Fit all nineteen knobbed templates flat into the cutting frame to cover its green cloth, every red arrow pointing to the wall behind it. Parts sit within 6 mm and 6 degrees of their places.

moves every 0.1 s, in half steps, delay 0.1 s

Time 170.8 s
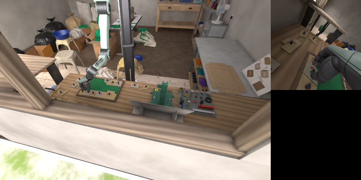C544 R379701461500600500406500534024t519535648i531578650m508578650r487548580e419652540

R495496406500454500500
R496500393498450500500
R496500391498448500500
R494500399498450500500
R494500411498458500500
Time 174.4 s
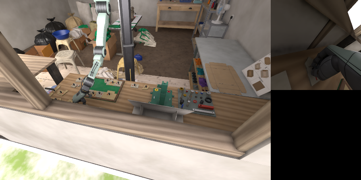C544 R377712419500600500406500466005t520544649i531569650m508567650r487548576e415633516

Ri499495499r500500497
Rr500500497
R500498500
R500480500r500501497
R500456500
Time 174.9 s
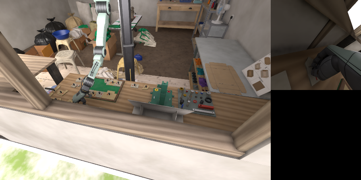C544 R377712419500600500406500466005t519544649i531569650m508567649r487549572e415634516

R499442504
R499442514500498500500r500502499
R498458534500496498500
R496476554500494498500
R495488570502494500500
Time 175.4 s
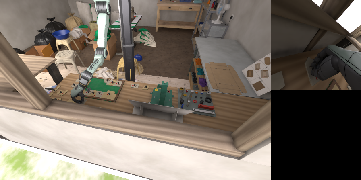C544 R377699424500600500407500464005t519544649i531569651m508567649r487551569e415640523

R495494582502492500500
R494500588500492500500
R493502601500492500500
R493502613502492500500
R492502621502492500500
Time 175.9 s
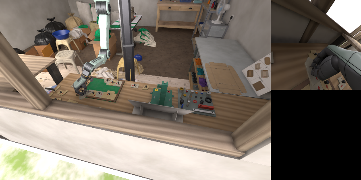C544 R376697449500600499410499457005t519544649i531569651m508567649r487551569e416654546

R493502627502492498500
R494504621502492498500
R494508609502494500500
R494520584502496500500
R496534554
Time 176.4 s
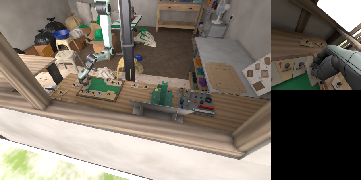C544 R374698480500600500413500451005t519544649i531569650m508567649r487551569e421663577

R497542528
R498542510t502506498i499495498
R500528502
R500512500
hold
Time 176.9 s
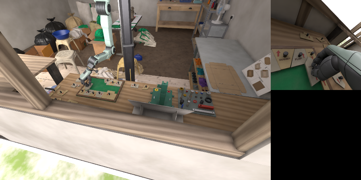C544 R373708486500600500413500451005t520543649i531569650m508567649r487551569e423663586

hold
R500498500498500498500
R498498502492502488500
R495498503487504481500
R497502504492502486500
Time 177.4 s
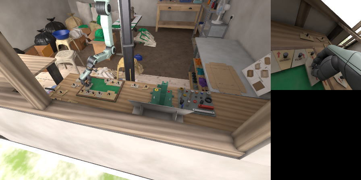C544 R373708486506600496413503451005t520543648i531569650m508567649r487551569e423663586

R500508502
R500508500
R498506502500502500500
R495502505
R493500507
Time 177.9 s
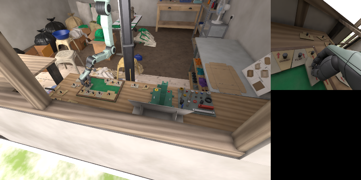C544 R373709486510599494412506452005t520543648i531568650m508567649r487551569e424663587

R497502504501500504500
R502504498504500509500
R505504497506500511500
R505504497506500511500
R503504496504500509500
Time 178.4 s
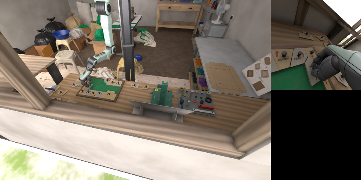C544 R373710487503600497412502452005t520543649i531568650m508566649r487551569e424663587

R501502496
hold
R500502498
hold
hold
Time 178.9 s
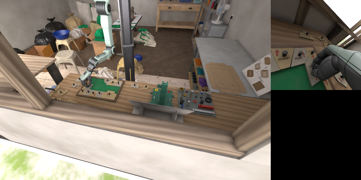C544 R373711486501600499412500452005t520543649i531568650m508566649r487551569e424663586

R500500500
hold
Rt501505499i499496499m500499500
Rt500502500i500499500
Rt500499500i500501500m500501500
hold
Rt500499500i500501500m500501500
Rt500499500i500501500m500502500
Rt500497500i500503500m500504500
Rt500496500i500503500
Rt500498500r500500501
Rm500502500r500498505
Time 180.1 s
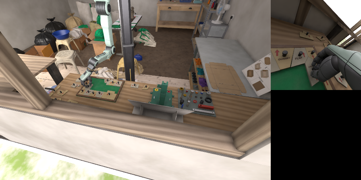C544 R373711486501600499412500452014t519538649i531573650m508571649r487551569e424663586

R500498500i500501500m500502500
R500482500502500500500t500497500i499504500m500505500r500498506
R500464498t500496500i499505500m500505501r500499505
R506456489502498500500
R512458478502496500500m500502500r500500503
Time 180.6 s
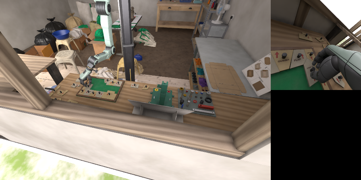C544 R373706486500600500412500452022t519535649i530577650m508577650r487548577e423663586

R523470455500494500500
R535482431500490500500
R545492413500488500500
R551498404500488500500
R553502400500488500500
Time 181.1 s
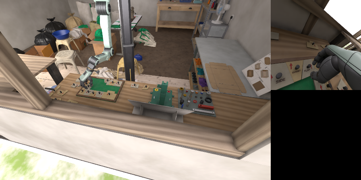C544 R382700468500600500416500445024t519535649i530578650m508578650r487549579e421662573

R554502398500490500500
R554500398498492498500
R554500398498492498500
R554500398498492500500
R554500398498494500500
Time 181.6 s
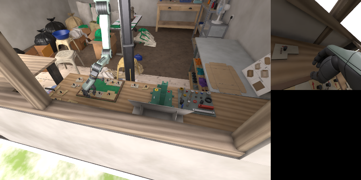C544 R397700440500600501422501438024t519535649i530578650m508578650r487549579e422656549

R551500402498496500500
R548500407498496500500
R544500417
R538498428496498499500
R528498446
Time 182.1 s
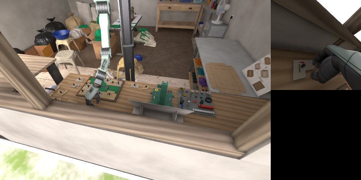C544 R411700415500600501424501435024t519535649i530578650m508578650r487549579e426642525

R517500464498498500500
R509502483
R503500496
hold
hold
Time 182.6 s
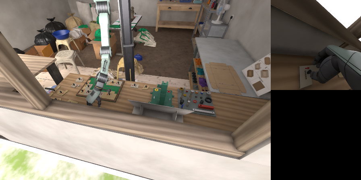C544 R415700408500600500425500434024t519535649i530578650m508578650r487549579e429634516

R500516500t500502500i500497500m500499500
R500534500t500503499i500497499
R500542500t501507499i500496499m500497499r500500498
R500542500t500501500i500499500m500498500r500500501
R500536500i500501500m500499500r500500501
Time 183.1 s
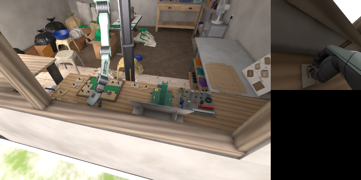C544 R415708408500600500424500434017t520539648i530575650m508576649r487549579e429634515

R500526502
Rt500498500
R500502500t500499500
hold
Rt500501500i500499500m500499500
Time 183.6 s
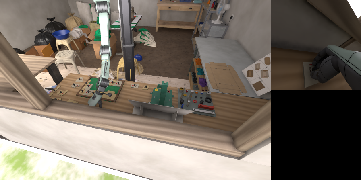C544 R415712408500600500425500434020t519537648i530576650m508576650r487549580e429632514

Rt500504500i500496500m500496500
hold
Rt500504500i500496500m500496500
Rt500504500i500496500m500496500
Rt500504500i500496500m500496500
Rt500499500i500496500m500495500
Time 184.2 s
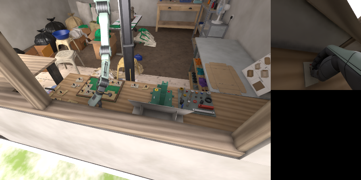C544 R415712408500600500425500434009t520541649i530570650m508570650r487549580e429632514

Ri501500500m500498500
Rt500504499i500499499r500500499
Rt501509498i499498499m500499499r500500496
hold
Rr500500496
Rt500505499i500496499m500497499r500500497
Rr500500497
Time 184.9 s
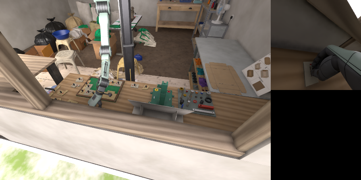C544 R415712408500600500424500434006t520543648i530569650m508568650r487549576e429632514

Rr500500497
R500496500i499497499r500501497
R500480500
R500460500
R499448504500498500500i499498499m500497498r500501498
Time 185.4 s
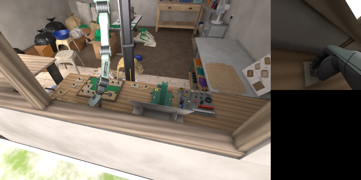C544 R415711408500600500424500434006t520543649i531568650m508568650r487550571e429633515

R498446510500496500500
R492458523500490500500
R485474538502482500500
R480486553502474500500
R478492563500470498500
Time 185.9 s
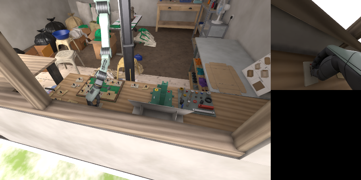C544 R413699413500600500430500429006t520543649i530569650m508568650r487550569e427641524

R477498569500468498500
R473500576500464500500
R467502589500458500500
R463502601502452500500
R461502609502450500500
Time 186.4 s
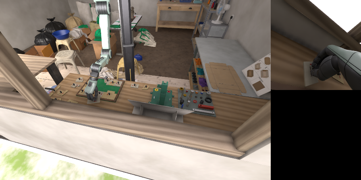C544 R406697433500600499458499409006t520543649i530569650m508568649r487550569e421655547

R461502611502450498500
R461502613502450498500
R461502613502450498500
R461504613502452498500
R459502612502454498500
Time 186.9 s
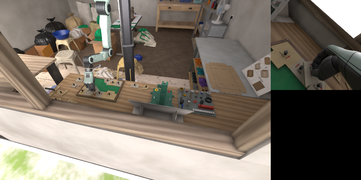C544 R395697464500600499505499400006t520543649i530569650m508568649r487550569e418662572

R458502614502454498500
R458502614502456500500
R458502614502458500500
R461504611504460499500
R465510599504466499500
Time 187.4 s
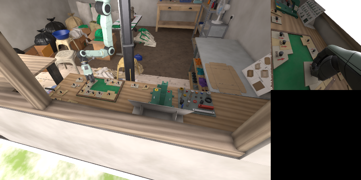C544 R384697495499600498546498411006t520543649i530569650m508568649r487550569e421663583

R470516582504474499500
R480530555504484499500
R488540530504492501500
R495540513504496501500
R499534504
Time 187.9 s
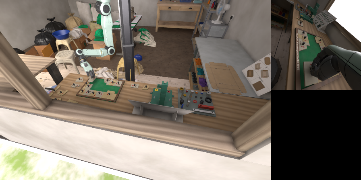C544 R378703514500600498564499423006t520543649i530569650m508568649r487550569e422663586

R500520500
hold
hold
R498498500502500498500
R498498500505498493500
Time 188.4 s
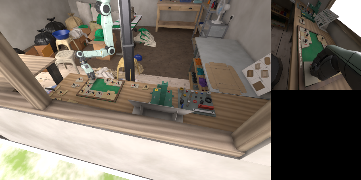C544 R378708515500600500564500423006t520543649i530569650m508568649r487550569e422663586

R496498497508494487500
R496502497506496491500
R498508498
R500508500
R500504498
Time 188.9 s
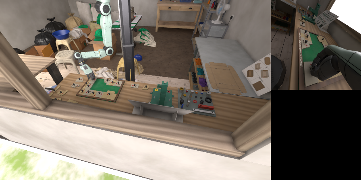C544 R377709514507600504566499425006t520543649i530569650m508568649r487550569e418663583

R497500495
R495500495
R496502497498500502500t499505498
R502504500497500506500
R504504503496500509500
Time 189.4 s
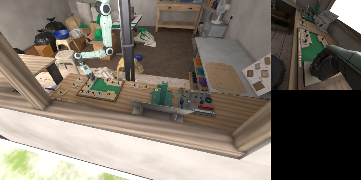C544 R377709514506600503566499425006t520543648i530569650m508568649r487550569e417663582

R504504503494500509500
R502504502
R499502504
R499502504
R500504502
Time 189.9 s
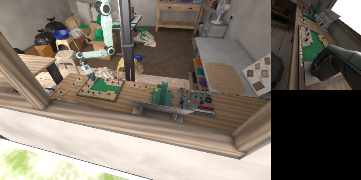C544 R377710514501600501566500425006t519543648i530569650m508568649r487550569e421663585

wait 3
R500500500t500502500i500499500m500499500
Rt499500500i500499500m500499500
Rt500499500i500501500m500501500
hold
Rt500499500i500501500m500501500
Rt500498500i500501500m500502500
Ri500502500
Rt500498500m500502500
hold
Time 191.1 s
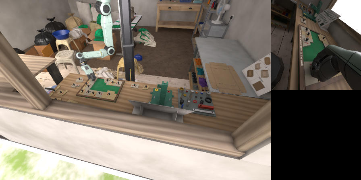C544 R377711514501600501566500425012t519541648i531572650m508571650r487550569e421663585

hold
R500488500t500496500i500502500m500502500
R500468500t501492500i500505500m500506500r500499505
R495456495500502502500t501495500r500499506
R486456485500508502500t500498500r500498507
R467466467500520500500r500499506
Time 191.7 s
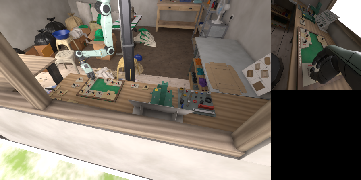C544 R377705514500600500565500424023t520534648i531577650m508577650r487549573e420663584

R445480445500532500500i500501500
R428492428500542500500
R416498415498548500500r500500501
R411500410498550500500
R411500410500550502500
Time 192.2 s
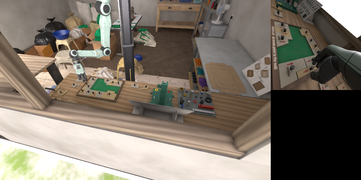C544 R361700498501600501538500407024t519534648i531578650m508578650r487548579e410661576

R411500408498552502500
R411500408497550504500
R409502410499550504500
R409502408497550504500
R413500410497548504500
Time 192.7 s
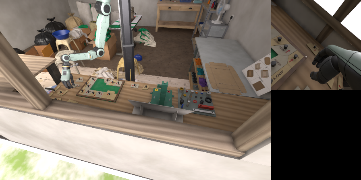C544 R336700473502600501491502400024t519534648i531578650m508578650r487548580e395655560

R415500413497546504500
R418500417497544504500
R428500428499540504500
R442500440499534504500
R459500456497524504500
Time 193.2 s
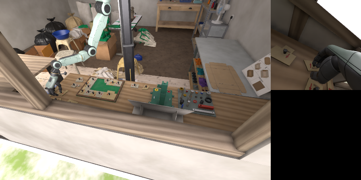C544 R313701449502600501450502413024t519534648i531578650m508578650r487548580e381641541

R475500473497514504500
R490500490499506504500
R498500500
hold
hold
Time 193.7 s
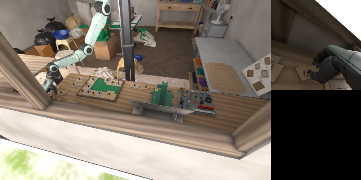C544 R306701443501600500440501420024t519534648i531578650m508578650r487548580e377635534

R500518500t500502500i500497500m500498500
R500534500i500498500
R500542500t500500501i500499500
R500542500t501500500i500499500
R502536502t500504499i500497499m500497499r500500498
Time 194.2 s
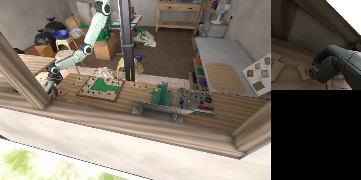C544 R306707443500600500440500420021t519536649i531576650m508576650r487548580e376633533

R502526502t500501500i500499500m499500500r500500501
R500512500m500501500r500500501
Rr500500501
hold
Rt500501500i500498500m500498500
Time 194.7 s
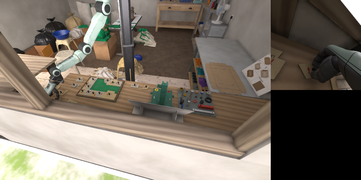C544 R306712443500600500440500420020t519537649i531575650m508576650r487548580e375632532

Rt500505500i500495500m500495500
Ri500495500
Rt500505500i500495500m500495500
Rt500505500i500495500m500495500
Rt500502500i500494500m500495500
Rt500499500i500499500m500495500
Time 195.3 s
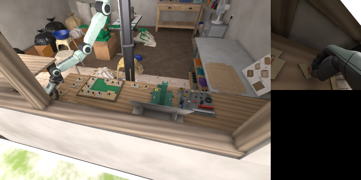C544 R306712443500600500440500420008t519541649i531569650m508569650r487548580e375632532

Rt500504499i499498499m500499499
Rt501509497i499497498m500499498r500500497
Rr500500496
Rt501508498i499496499m500498499
Rr500500496
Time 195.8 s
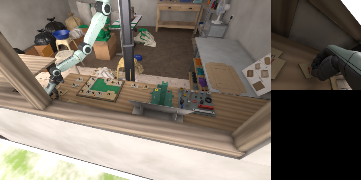C544 R306712443500600500440500420006t520543648i531568650m508568649r487548577e375632532

Rm499497499
Rr500500497
Rr500501497
R500498500
R500482500
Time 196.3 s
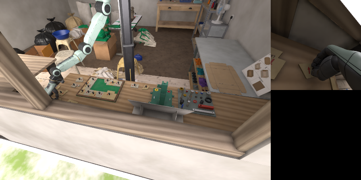C544 R307712443500600500440500420005t519543649i531568650m508567649r487549572e375632532

R500460500r500501498
R502444502
R509444508
R525456519500504500500
R543474532500506500500
